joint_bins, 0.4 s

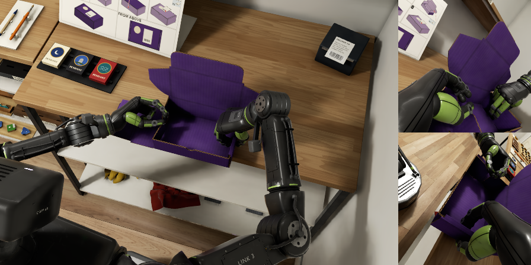R joints 59 39 -49 77 88 -90 -65, 517 -218 34, 4 -14 -99, -7 99 -14, 14, tips 16 32 123, 23 59 124, 8 62 124, -10 43 54, -22 42 51. L joints 28 34 -53 102 11 -4 106, 495 -17 69, 11 -98 -17, -98 -7 -20, 7, tips 19 -38 123, 23 -61 125, 7 -59 124, -10 -40 65, -22 -39 59. Torso joints 364. Base. Camera -35 -328 1068, 46 17 -87, 37 -93 1

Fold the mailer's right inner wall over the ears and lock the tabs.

126 128 128 127 127 130 127 30 128 129 128 128 128 128 128 128 128 128 128 128 128 128 128 128 128 128 128 128 128 128 43 128 128 128 128 128 128 128 128 128 128 128 128 128 128 128 128 128 128 128
